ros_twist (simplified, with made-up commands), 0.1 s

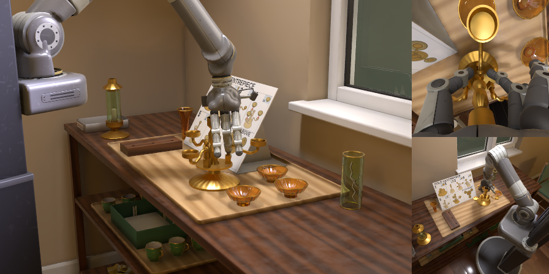R 520 -259 909, 3 -9 -100, -73 -68 4, 27, tips 0 -26 175, 30 108 169, 0 24 178, -30 110 169. Base. Camera -715 -1387 1374, 69 68 -26, 70 -71 -1

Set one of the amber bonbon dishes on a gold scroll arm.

twist: {linear: {x: -0.007, y: 0.007, z: 0.090}, angular: {x: 0.00, y: 0.00, z: 0.00}}
gripper: {position: 0.029}
thumb: {thumb_x: 0.000, thumb_y: 0.000, thumb_z: 0.000}
index: {index_x: 0.000, index_y: 0.054, index_z: -0.036}
middle: {middle_x: 0.000, middle_y: 0.000, middle_z: 0.000}
ring: {ring_x: 0.000, ring_y: 0.002, ring_z: -0.016}
cmd_vel: {linear: {x: 0.000, y: 0.000}, angular: {z: 0.00}}
